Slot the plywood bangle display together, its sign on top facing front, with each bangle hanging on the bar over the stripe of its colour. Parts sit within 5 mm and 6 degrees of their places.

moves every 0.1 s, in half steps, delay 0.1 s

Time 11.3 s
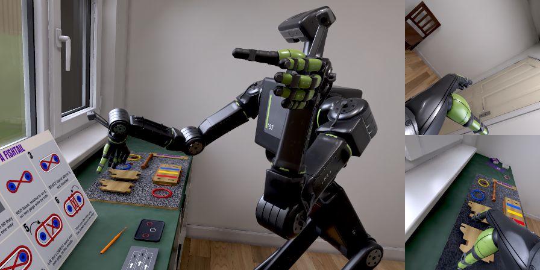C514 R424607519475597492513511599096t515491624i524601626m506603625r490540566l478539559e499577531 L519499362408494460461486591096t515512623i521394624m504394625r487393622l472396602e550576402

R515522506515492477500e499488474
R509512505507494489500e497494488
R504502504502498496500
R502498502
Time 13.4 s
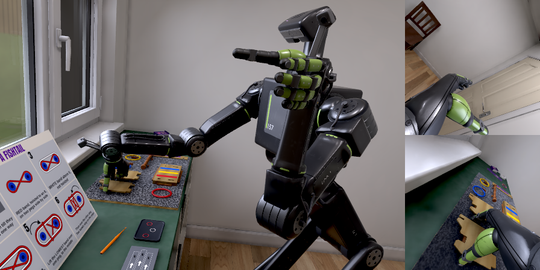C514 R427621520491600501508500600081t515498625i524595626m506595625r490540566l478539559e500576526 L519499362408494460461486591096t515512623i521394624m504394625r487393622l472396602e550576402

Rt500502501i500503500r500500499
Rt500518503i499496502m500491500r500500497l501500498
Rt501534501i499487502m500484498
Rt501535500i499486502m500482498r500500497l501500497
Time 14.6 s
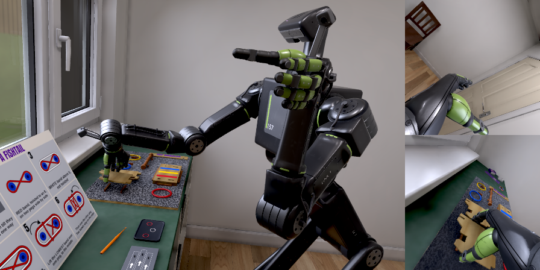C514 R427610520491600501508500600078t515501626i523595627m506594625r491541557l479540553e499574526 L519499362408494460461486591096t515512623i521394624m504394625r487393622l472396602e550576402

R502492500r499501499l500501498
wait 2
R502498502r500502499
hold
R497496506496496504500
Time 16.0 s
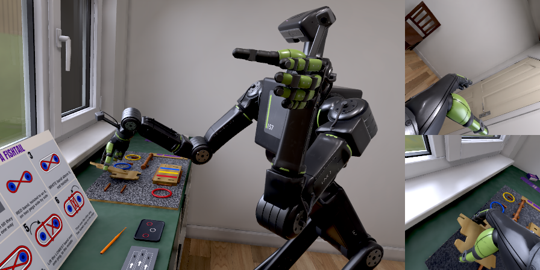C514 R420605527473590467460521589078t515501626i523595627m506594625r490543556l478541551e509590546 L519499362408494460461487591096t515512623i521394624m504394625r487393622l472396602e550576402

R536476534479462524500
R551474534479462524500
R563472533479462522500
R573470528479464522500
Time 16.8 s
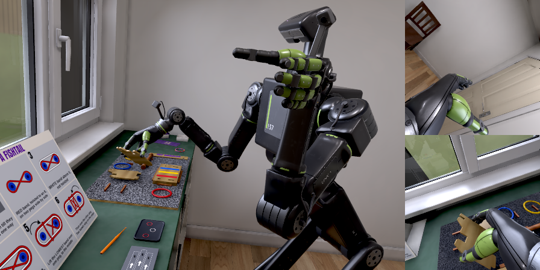C514 R446594537474567430415520549078t515501626i523595627m506594625r490543556l478541551e538603570 L519499362408494460461487591096t515512623i521394624m504394625r487393622l472396602e550576402

R587486492481462524500
R583490481481460524500
R578494473481462522500
R567506475484466520500
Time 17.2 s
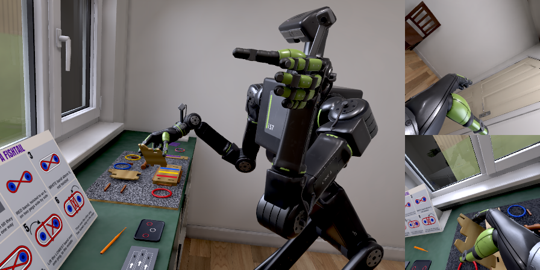C514 R464591534485552416403507521078t515501626i523595627m506594625r490543556l478541551e559604576 L519499362408494460461487591096t515512623i521394624m504394625r487393622l472396602e550576402

R552522488486474517500
R530534503491484509500
R514540516t499532499i500486502
R504530517
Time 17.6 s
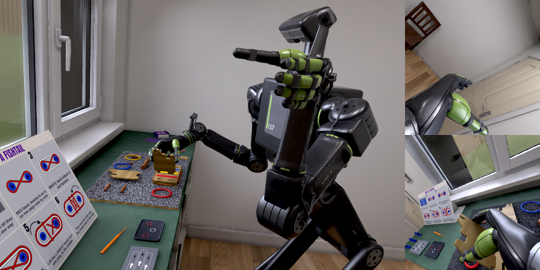C514 R474596532495544410400499505078t515501626i523595627m506594625r490543556l478541551e572603577 L519499362408494460461487591096t515512623i521394624m504394625r487393622l472396602e550576402

R501514508
R500502502
Rt502533499
hold
hold
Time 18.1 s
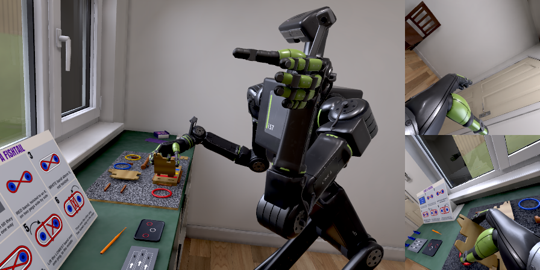C514 R474600534495544410400499505079t514501626i524594627m506594625r490543556l478541551e574603577 L519499362408494460461487591096t515512623i521394624m504394625r487393622l472396602e550576402

hold
hold
R500496500t503533499m499480498
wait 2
R502496500
R500478500
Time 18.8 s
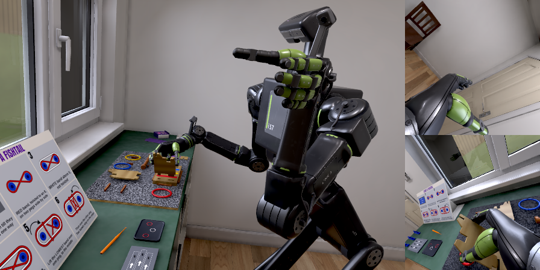C514 R474599534495544410400499505078t515501626i524595627m506594625r490543556l478541551e573603577 L519499362408494460461487591096t515512623i521394624m504394625r487393622l472396602e550576402

R496464502500504500500
R485472504502514496500
R477490507503526490500
R465500510504536486500
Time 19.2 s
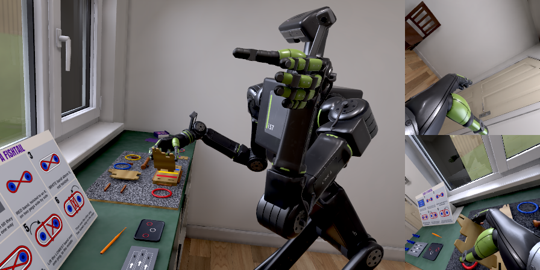C514 R472594535490546412401501512078t515501626i524595627m506594625r490543556l478541551e571603577 L519499362408494460461487591096t515512623i521394624m504394625r487393622l472396602e550576402

R456506511504544484500
R454510511504544482500e473512469
R455508507506542483500e464510476
R451508503506542481500e448508478
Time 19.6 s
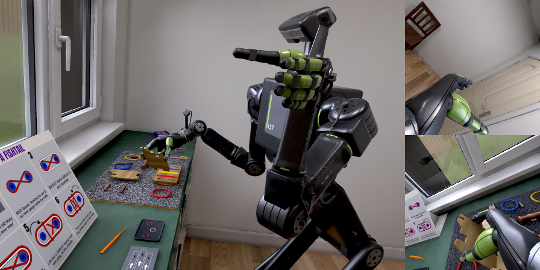C514 R463596537472549418408511538078t515501626i524595627m506594625r490543556l478541551e568606572 L519499362408494460461487591096t515512623i521394624m504394625r487393622l472396602e550576402

R446508498504544478500e433508468
R444506496506542479500e423502473
R447504490506540479500e417498469
R447504486507538477500
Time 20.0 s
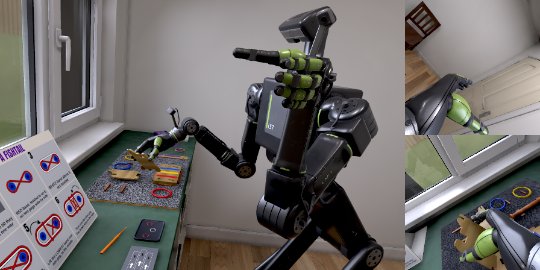C514 R449598537455559433430523568078t515501626i524595627m506594625r490543556l478541551e550607564 L519499362408494460461487591096t515512623i521394624m504394625r487393622l472396602e550576402

R446504480507536475500e401486453
R443502473509536473500e394474462
R445502472511534471500e394464456
R449502468514532469500e398454458
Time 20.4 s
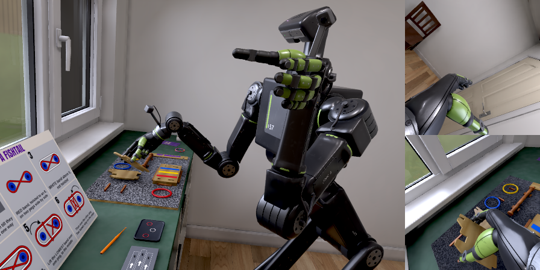C514 R437600532452572450457530585078t515501626i524595627m506594625r490543556l478541551e528602554 L519499362408494460461486591096t515512623i521394624m504394625r487393622l472396602e550576402

R456504465516530470500e404448457
R463504470517526472500e417446450
R471504469519524470500
R479506471521522470500
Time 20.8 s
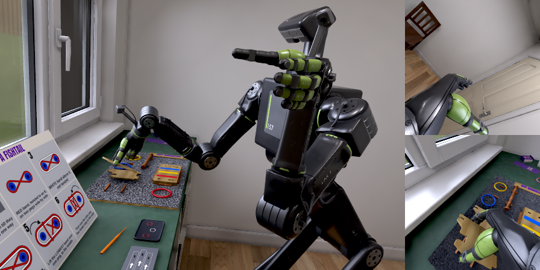C514 R428602526461587469483526595078t515501626i524595627m506594625r490543556l478541551e510591543 L519499362408494460461486591096t515512623i521394624m504394625r487393622l472396602e550576402

R487508474523520470500
R494512479527518471500i498486501m500480498e461444435
R500516484527518473500e474448427
R504528486523514478500e484458442
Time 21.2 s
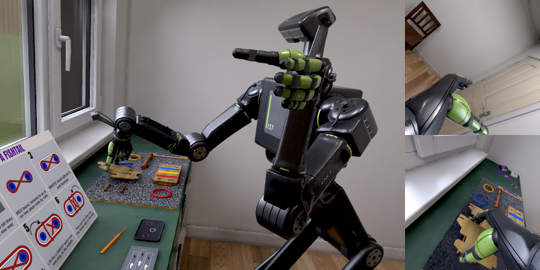C514 R425605521479597492502509600078t515501626i523595627m506594625r490543556l478541551e501579529 L519499362408494460461486591096t515512623i521394624m504394625r487393622l472396602e550576402

R505540491518508486500
R504546498509504493500
R504542502
R504526502
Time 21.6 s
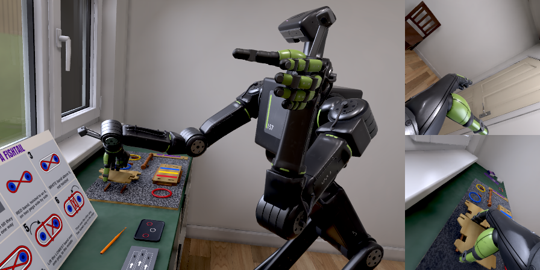C514 R426614520488599503509498600078t515501626i523595627m506594625r490543556l478541551e500576525 L519499362408494460461486591096t515512623i521394624m504394625r487393622l472396602e550576402

hold
hold
hold
hold
hold
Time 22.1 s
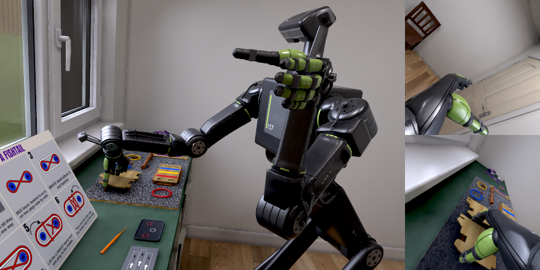C514 R426616520488599503508498600078t515501626i523595627m506594625r490543556l478541551e500576525 L519499362408494460461486591096t515512623i521394624m504394625r487393622l472396602e550576402

R502498504
Rt500533499i500487501
hold
hold
R502508502498498496500
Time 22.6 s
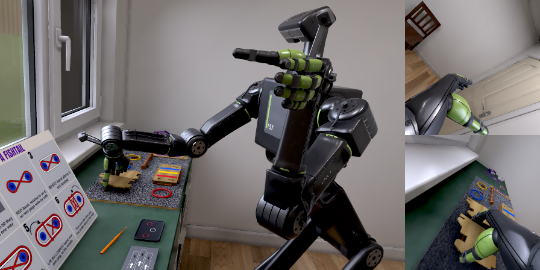C514 R426616520488599503508498600078t515501626i524595627m506594625r490543556l478541551e501576525 L519499362408494460461486591096t515512623i521394624m504394625r487393622l472396602e550576402

R502516502497498494500
R502516502
R502512502
R502510500500500498500
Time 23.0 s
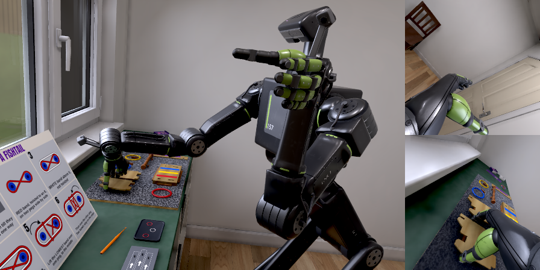C514 R427620520491600501507499600078t515501626i524595627m506594625r490543556l478541551e500576525 L519499362408494460461486591096t515512623i521394624m504394625r487393622l472396602e550576402

R502508500t499524500i500490501m500485499
Rt500508501i500497501m500495500
R502500502t500499500i500501500m500501500
Rt500497500i500502500m500503500
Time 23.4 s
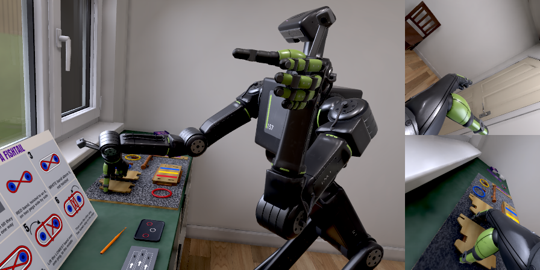C514 R427621520492600502507499600080t515500626i524595627m506595625r490543556l478541551e500575524 L519499362408494460461486591096t515512623i521394624m504394625r487393622l472396602e550576402

Ri500503500m500503500
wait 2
Rt500498500i500501500m500506500r500499502l500499502
R502496502t500496499i500502499r500498506l500498505
R502486502t500495499i500503499r500499504l500499504
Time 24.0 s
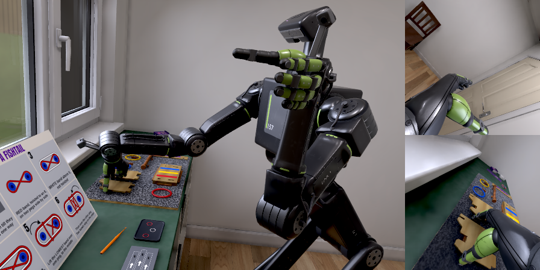C514 R427621520492600502507499600088t515497626i524599626m506599626r490543556l478541551e500575524 L519499362408494460461486591096t515512623i521394624m504394625r487393622l472396602e550576402

R502476502t500496499i500503499r500497504l501498503
R504470502498500502500i500505499r500498504l501499504
R506466503t500498500
R506468503500502502500l500501503
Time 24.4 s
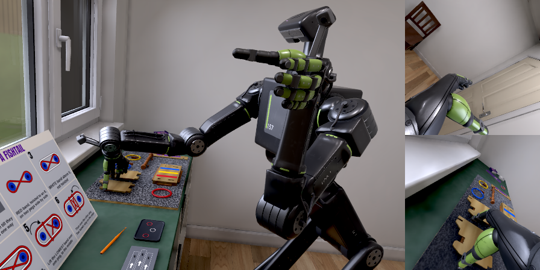C514 R427617520491600501507500600095t515492624i524600626m506603626r490539562l479539556e500575525 L519499362408494460461486591096t515512623i521394624m504394625r487393622l472396602e550576402

R506470503500502502500r500500502l500500501
R504482502l500500501
Rr500501501
R502498502r500501501
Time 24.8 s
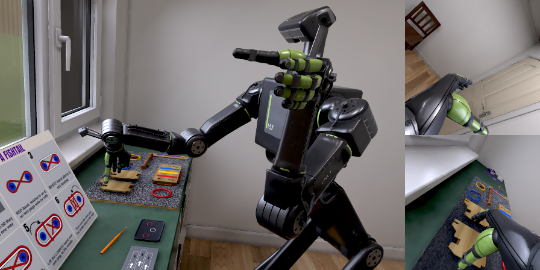C514 R427612521490600501508500600096t515491624i524603625m506603626r490539565l478539559e500576525 L519499362408494460461486591096t515512623i521394624m504394625r487393622l472396602e550576402

hold
R502500502
R498514502498502500500
R496530502
R498530500
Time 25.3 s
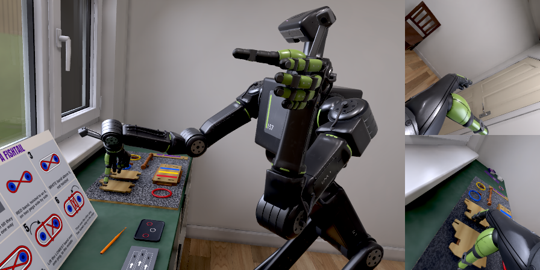C514 R427614521491600500509501600096t515491624i524603625m506603626r490540566l478539560e500575525 L519499362408494460461486591096t515512623i521394624m504394625r487393622l472396602e550576402

R500524500
R502522500
R502520502
R502510502
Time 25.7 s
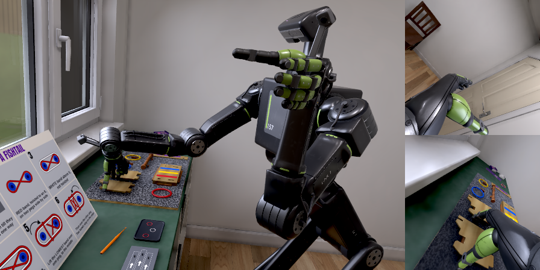C514 R427620520491600500509501600096t515491624i524603625m506603626r490540566l478539560e500576525 L519499362408494460461486591096t515512623i521394624m504394625r487393622l472396602e550576402

hold
hold
Rt500506501i500494500m500495500
Rt500512501i500488500m500489500
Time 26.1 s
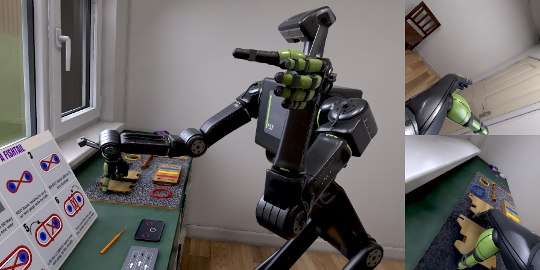C514 R427621520491600500509501600096t515491624i524602625m506603626r490540566l478539560e500576525 L519499362408494460461486591096t515512623i521394624m504394625r487393622l472396602e550576402

Rt500508501i500489500m500489500
Rt500503500i500496500m500495500
Rt501505501
Rt501521501i499491501m500493500r500500498l501501498
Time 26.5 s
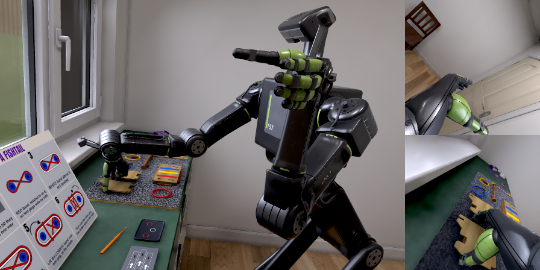C514 R427621520491600500509501600081t515497625i524593625m506594625r490540566l478539560e500576525 L519499362408494460461486591096t515512623i521394624m504394625r487393622l472396602e550576402

Rt501535499i499484501m500485499r500500497
Rt501538497i499481500m500482498r500500497l501500497
Rt502537497i499480500r500500497l500500497
R502486502m500482498r500500497
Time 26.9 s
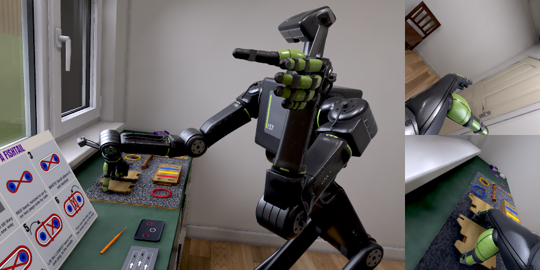C514 R427621520491600500509501600078t514501625i524593625m506594625r490540563l479539557e500576525 L519499362408494460461486591096t515512623i521394624m504394625r487393622l472396602e550576402

R502474502r500500497l500500498
R502464502r500500497l501501498
R502460500
R502460500r500501497l500501498
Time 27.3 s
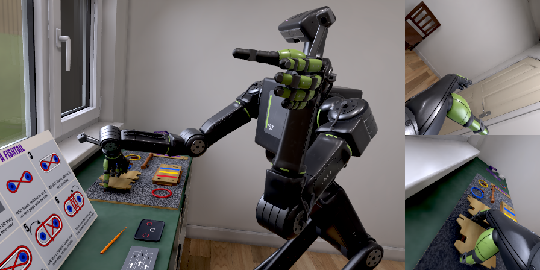C514 R427616521491600500509501600078t515501625i524593625m506594625r490540560l479540554e500575525 L519499362408494460461486591096t515512623i521394624m504394625r487393622l472396602e550576402

R502464502
R502478502
Rr499501499l500501499
R502498502
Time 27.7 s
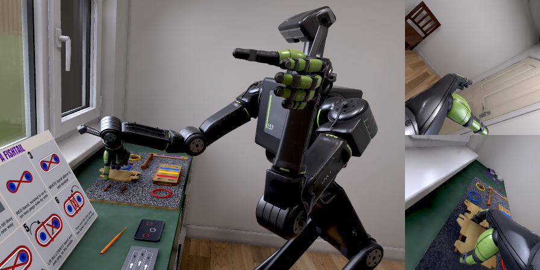C514 R427610520491600500509501600078t515501625i524593625m506594625r490541557l479541552e499574525 L519499362408494460461486591096t515512623i521394624m504394625r487393622l472396602e550576402

hold
R500496502500498502500r500501499l500500499
R496494504496490504500
R489492505491482507500
R481490506487472513500
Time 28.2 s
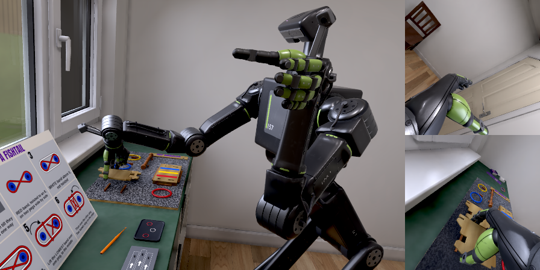C514 R425609521488599496502504600078t515501625i524593625m506594625r490542556l478542551e500577527 L519499362408494460461486591096t515512623i521394624m504394625r487393622l472396602e550576402

R477486507484464516500
R479486510484462516500
R483486510482462516500
R491486511480462518500
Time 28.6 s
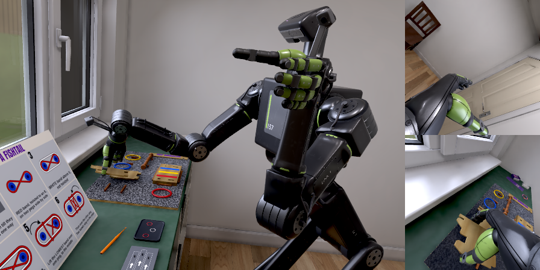C514 R420606521480596479473515595078t515501625i524593625m506594625r490542556l478542551e504584534 L519499362408494460461486591096t515512623i521394624m504394625r487393622l472396602e550576402

R497484512480462518500e523532563
R507484511480462518500e524530575
R517484512480462516500e531530566
R529486511480464516500e540534553
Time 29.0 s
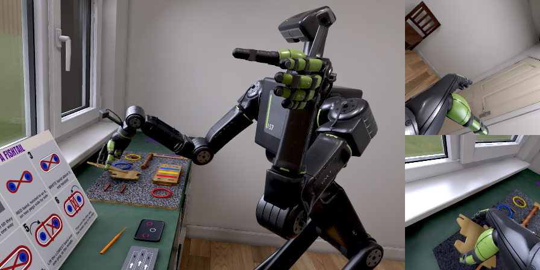C514 R421603523477588459445523581078t515501625i524593625m506594625r490542556l478542551e510591548 L519499362408494460461487591096t515512623i521394624m504394625r487393622l472396602e550576402

R537484512480466516500
R549484512478466518500
R559482513478466520500
R569484514478464520500
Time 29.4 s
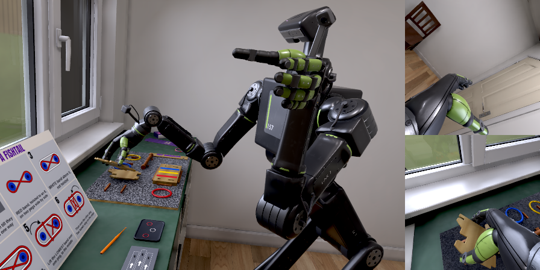C514 R431600525478577440423524560078t515501625i524593625m506594625r490542556l478542551e523599559 L519499362408494460461487591096t515512623i521394624m504394625r487393622l472396602e550576402

R575482514478466520500
R579482513476468519500
R583484513478468520500t504537497r500501500
R585484512478470520500
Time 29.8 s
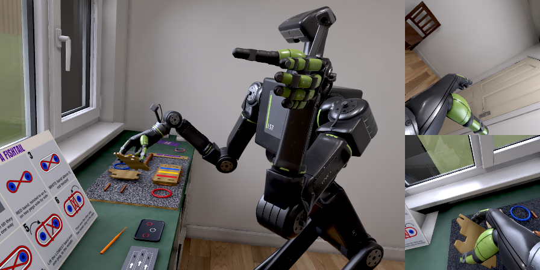C514 R448596527484563424408519535078t515501625i524593625m506594625r490543556l478542551e541604569 L519499362408494460461487591096t515512623i521394624m504394625r487393622l472396602e550576402

R587482512477470522500
R589482512477470522500
R589486512479472522500
R572502518484478516500t501537497m499482498
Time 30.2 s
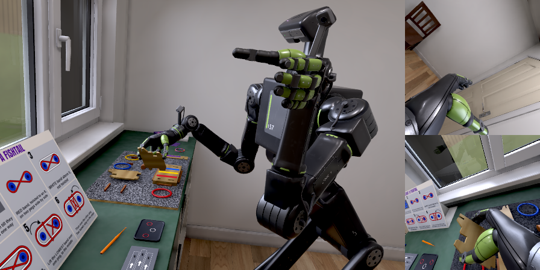C514 R467592529492549413401506512078t516501625i524593625m506594625r490543556l478542551e563605576 L519499362408494460461487591096t515512623i521394624m504394625r487393622l472396602e550576402

R550520524489486511500
R525532525493492505500
R508536521
R501522512
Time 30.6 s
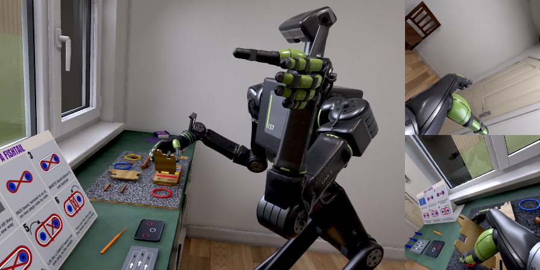C514 R474598534496544410400502505078t516501625i524593625m506594625r490543556l478542551e572603577 L519499362408494460461487591096t515512623i521394624m504394625r487393622l472396602e550576402

hold
R500500500
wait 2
Rt500536497
R500498498
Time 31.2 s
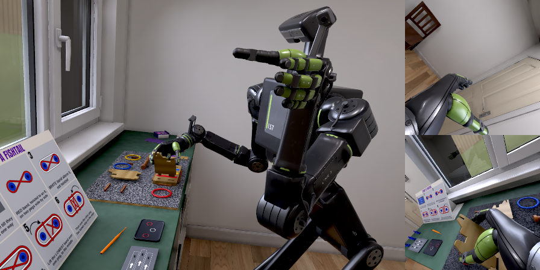C514 R474599535496544410400502505078t516501625i524593625m506594625r490543556l478542551e573603577 L519499362408494460461487591096t515512623i521394624m504394625r487393622l472396602e550576402

hold
R500498498
hold
hold
hold
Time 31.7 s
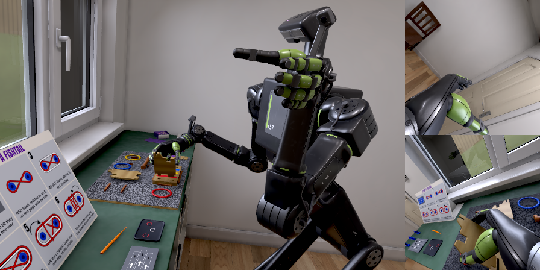C514 R474599535496544410400502505078t514501625i524593625m506594625r490543556l478542551e573603577 L519499362408494460461487591096t515512623i521394624m504394625r487393622l472396602e550576402

R502504502498500502500
R501510506496502502500
R501510506
R502508504
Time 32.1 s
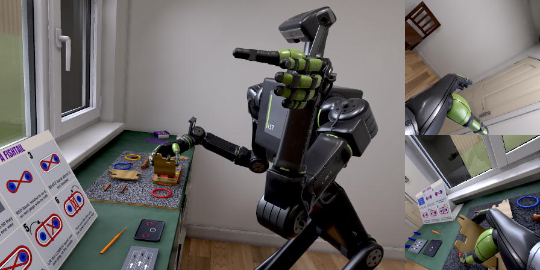C514 R474601535495542409400501506078t514501625i524593625m506594625r490543556l478542551e573603576 L519499362408494460461487591096t515512623i521394624m504394625r487393622l472396602e550576402

R502508504
R502506504
R502504502
R500502498498500500500
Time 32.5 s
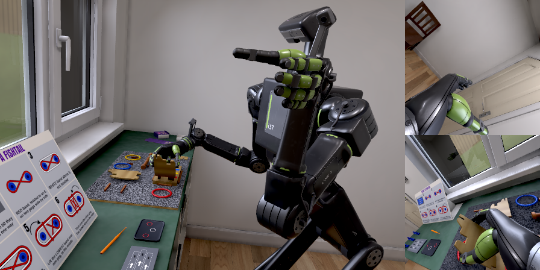C514 R474602536495542409400501506078t514501625i524593625m506594625r490543556l478542551e574603576 L519499362408494460461487591096t515512623i521394624m504394625r487393622l472396602e550576402

R500502498494500501500
R502500502488500501500
R503498510480500502500e504500498
R502498518472500501500e507496507
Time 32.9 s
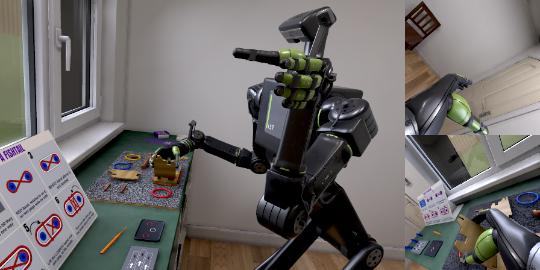C514 R474602537495533406400501506078t514501625i524593625m506594625r490543556l478542551e575604575 L519499362408494460461487591096t515512623i521394624m504394625r487393622l472396602e550576402

R502498522468500500500e504498498
R501498524468500502500e499504488
R500500520472500503500t503536497e498502496
R498502518476500501500e497498508
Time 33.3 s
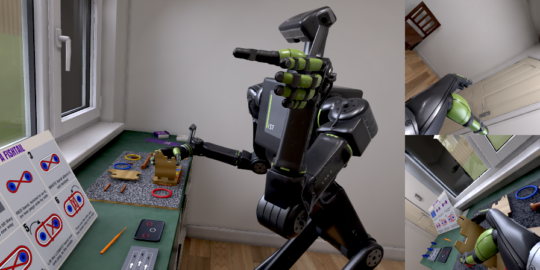C514 R474602541495511401400501505078t514501625i524593625m506594625r490543556l478542551e575604574 L519499362408494460461487591096t515512623i521394624m504394625r487393622l472396602e550576402

R498502514480500500500e498498504
R503502512484500500500
R505500509488500501500
R505502507490500501500
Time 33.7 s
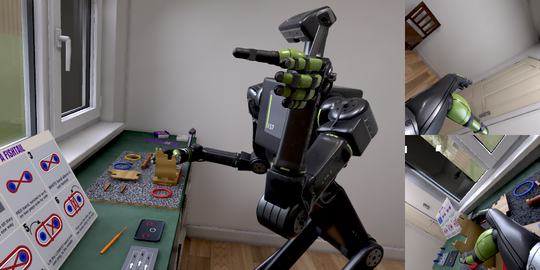C514 R474602544495499400400502505078t515501625i524593625m506594625r490543556l478542551e575604574 L519499362408494460461487591096t515512623i521394624m504394625r487393622l472396602e550576402

R504502504492500501500
R499502506494500499500e499498508
Re500496514
hold
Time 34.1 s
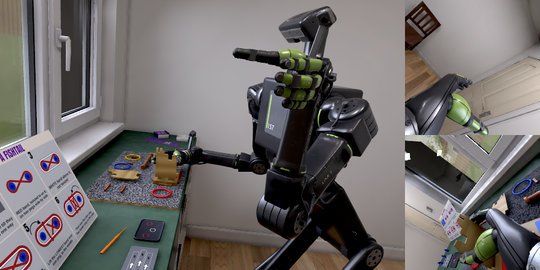C514 R475602545495493400400502505078t515501625i524593625m506594625r490543556l478542551e575604574 L519499362408494460461487591096t515512623i521394624m504394625r487393622l472396602e550576402

hold
Rt502535497i498481500m500483498
hold
R502504502498500502500
R502508502496500502500
R502510502496500502500t502534498m500483499
